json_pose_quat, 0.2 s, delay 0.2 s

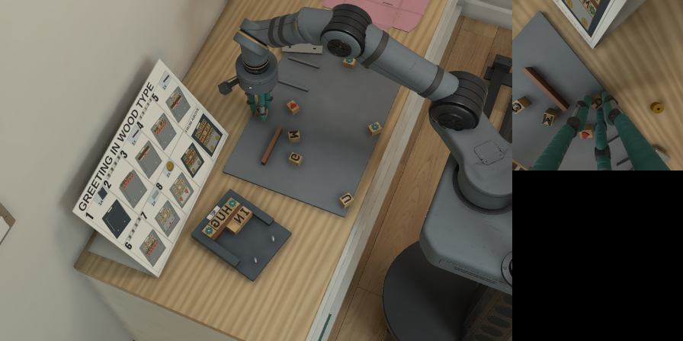R 645 -77 36, 0 0 -100, 100 7 0, 27. Base. Camera 142 825 1644, 24 -40 -88, -91 -41 -6
{"arm": {"position": [0.645, -0.077, 0.036], "rotation": [0.002, -0.683, -0.730, -0.001], "gripper": 0.027}, "base": [0.000, 0.000, 0.000]}

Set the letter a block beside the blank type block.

{"arm": {"position": [0.645, -0.077, 0.053], "gripper": 0.021}}
